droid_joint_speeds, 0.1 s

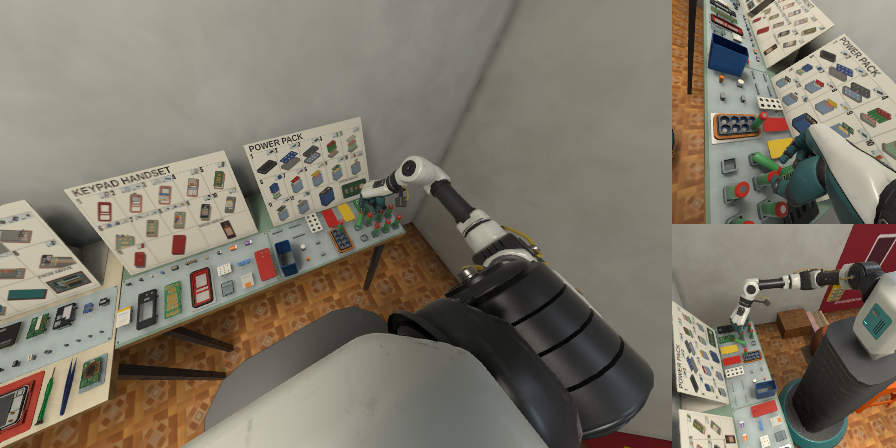R joints 6 49 77 -99 65 120, 433 -379 892, 0 0 -100, 74 67 0, 10, tips 15 29 124, 15 65 126, 6 43 74, -10 41 65, -22 39 59. Torso joints 414. Base. Head -29 54. Camera 57 -41 1506, 50 -28 -82, -48 -88 0

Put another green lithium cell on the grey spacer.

[-0.03, 0.03, -0.01, 0.04, -0.02, -0.02, 0.89, 0.000, 0.000, 0.000, 0.000, 0.000, 0.000, 0.000, 0.000, 0.000, 0.000, 0.000, 0.000, 0.000, 0.000, 0.000, 0.000, 0.000, 0.000, 0.00, 0.00, 0.00]
